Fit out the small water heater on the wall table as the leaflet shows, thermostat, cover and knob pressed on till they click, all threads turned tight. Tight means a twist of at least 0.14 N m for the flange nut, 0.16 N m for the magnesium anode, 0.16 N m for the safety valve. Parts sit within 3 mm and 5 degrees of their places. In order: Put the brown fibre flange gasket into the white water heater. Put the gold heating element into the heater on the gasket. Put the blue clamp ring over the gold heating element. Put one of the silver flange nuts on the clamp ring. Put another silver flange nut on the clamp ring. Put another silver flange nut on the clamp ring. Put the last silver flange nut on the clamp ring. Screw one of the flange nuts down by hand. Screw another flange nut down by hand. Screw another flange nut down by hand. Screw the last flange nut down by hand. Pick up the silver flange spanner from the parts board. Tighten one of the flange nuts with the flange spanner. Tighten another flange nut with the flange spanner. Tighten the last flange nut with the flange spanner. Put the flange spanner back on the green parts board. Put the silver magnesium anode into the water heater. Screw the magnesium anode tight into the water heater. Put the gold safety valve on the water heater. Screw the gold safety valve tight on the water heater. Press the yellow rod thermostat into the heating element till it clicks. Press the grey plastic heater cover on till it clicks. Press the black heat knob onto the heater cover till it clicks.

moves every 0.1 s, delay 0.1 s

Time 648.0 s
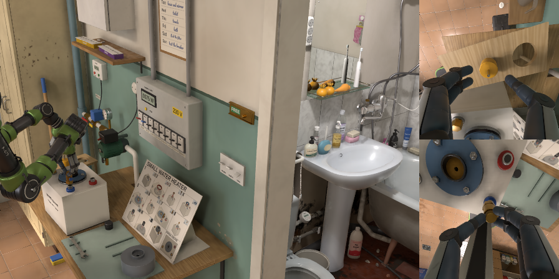C523 R352727688500600500589500455011t500487645i512515646m488514647e338699603 L321744771500600500591500541056t500537645i512464647m488464646e265693687

R499503499497503497500
R498505500494505495500
R498507500494505495500
R498507500
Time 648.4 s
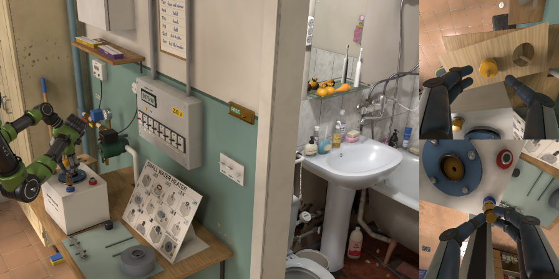C523 R352728687502600497588497453011t500487645i512515646m488514647e338699603 L321744771500600500591500541056t500537645i512464647m488464646e265693687

R499507499
R500507499
R500506498
R500506498
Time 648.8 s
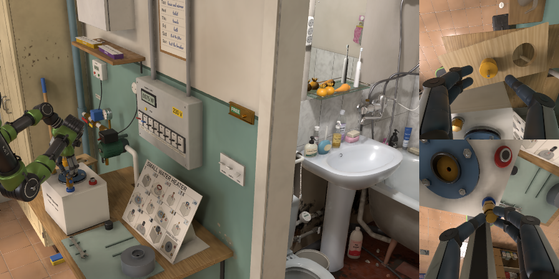C523 R352731688505600494587493451011t500487645i512515646m488514647e337698604 L321744771500600500591500541056t500537645i512464647m488464646e265693687

hold
Rt500510497
hold
hold
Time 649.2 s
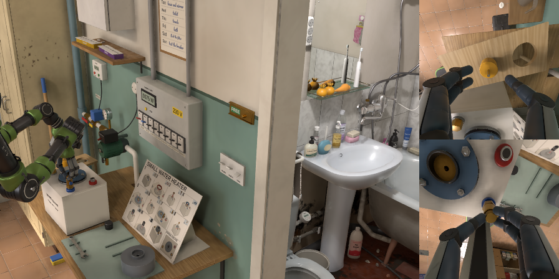C523 R352732688505600494587493451011t500487645i512515646m488514647e337699603 L321744771500600500591500541056t500537645i512464647m488464646e265693687

hold
R501500499504520501500
R502499499507541503500
R502499499508557502500
R502499499506563501500
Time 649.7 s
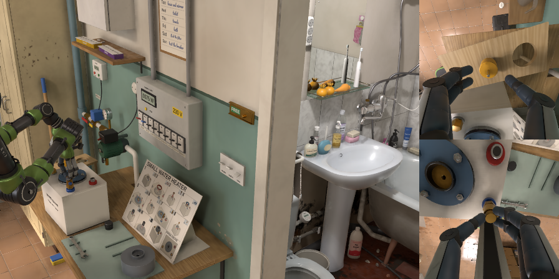C523 R352732688502600497572496431011t500486646i512515646m488514647e336700600 L321744771500600500591500541056t500537645i512464647m488464646e265693687

R502499499503565500500
R502500500502561500500t500509497i500492497m500491496
R501500500502543500500t500503499i500498499m500497499
Rt500499500i500501500m500501500
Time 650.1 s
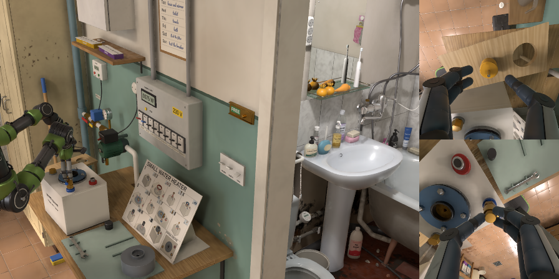C523 R352732688500600498511498401012t500486646i512515646m488514647e332702592 L321744771500600500591500541056t500537645i512464647m488464646e265693687

R500500499501506499500t500498500i500502500m500502500
R500500499501495500500t500496500i500503500m500503500
R499500498500475500500i500504500m500503500
R499499498500454500500m500503500
